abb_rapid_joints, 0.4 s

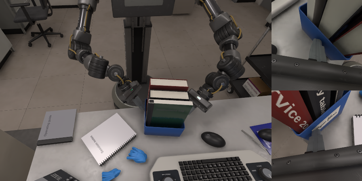R joints 38 19 -37 88 -57 -37 -126, 622 -69 56, 47 53 -70, 75 -66 1, 0. L joints 57 25 -59 63 -50 -2 -136, 690 121 55, 36 -64 -68, -88 -48 -1, 0. Torso joints 753. Camera 1016 -153 666, -63 8 -77, 12 99 1
T_ROB_R: MoveAbsJ [38.0,19.4,-36.6,88.1,-56.5,-37.3,-126.1], vmax, fine, tool0;
T_ROB_R: g_MoveTo 0.0;
T_ROB_L: MoveAbsJ [56.8,25.4,-58.8,62.8,-50.2,-2.4,-135.7], vmax, fine, tool0;
T_ROB_L: g_MoveTo 0.0;
Set_torso [752.8];

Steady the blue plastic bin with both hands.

T_ROB_R: MoveAbsJ [37.5,22.9,-34.8,91.6,-59.3,-35.3,-122.9], vmax, fine, tool0;
T_ROB_R: g_MoveTo 15.0;
T_ROB_L: MoveAbsJ [57.2,26.1,-58.6,63.0,-50.9,-0.8,-135.9], vmax, fine, tool0;
